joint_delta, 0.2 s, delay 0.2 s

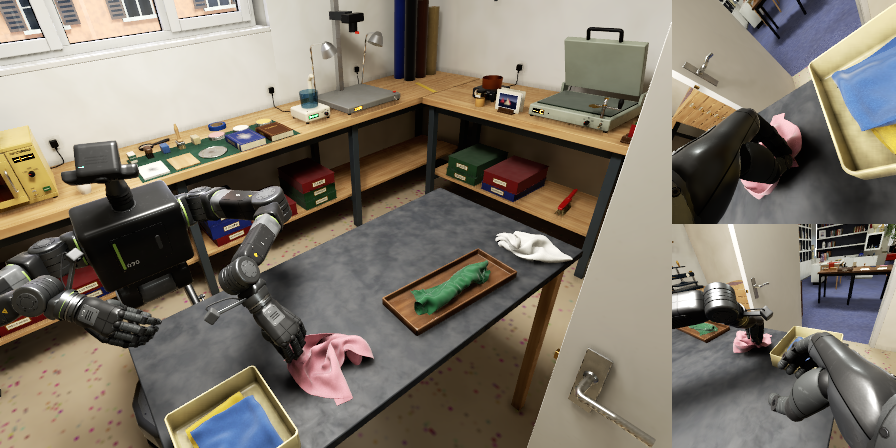R joints 106 56 -76 118 83 -44 72, 503 -62 187, 0 72 -69, 97 17 17, 36, tips 15 21 124, 21 72 125, 4 72 126, -13 73 122, -27 75 109. L joints 114 24 -101 71 66 -74 64, 696 164 68, 2 8 -100, -97 -25 -4, 0, tips 13 -42 123, 17 -55 125, 3 -53 124, -12 -50 121, -28 -51 109. Torso joints 177. Base. Camera 1297 -55 823, -71 46 -54, 58 81 -8

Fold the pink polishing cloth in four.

R500500500501500500500501t500500500i500500500m500500500r500500500l500500500 L533522490547493502518500t507471484i503518492m501507497r500499500l500500500 B500500500
